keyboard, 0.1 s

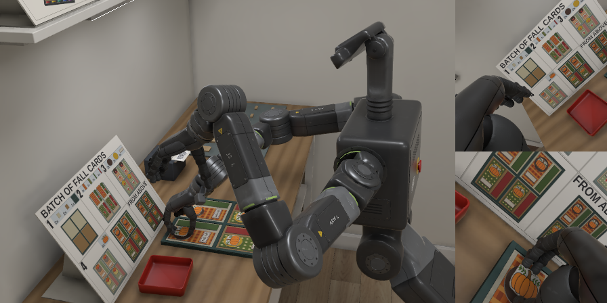R -161 894 1210, -1 100 0, -98 -1 18, 35, tips 14 18 125, 24 68 126, 6 68 126, -10 43 56, -22 42 50. L -109 559 937, 0 100 0, 91 0 -41, 96, tips 15 12 123, 21 -106 124, 4 -106 125, -13 -107 122, -28 -104 102. Base. Camera 1725, -1 47 88, 100 3 0

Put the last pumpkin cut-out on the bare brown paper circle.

R> z2 thumb 0 -1 0
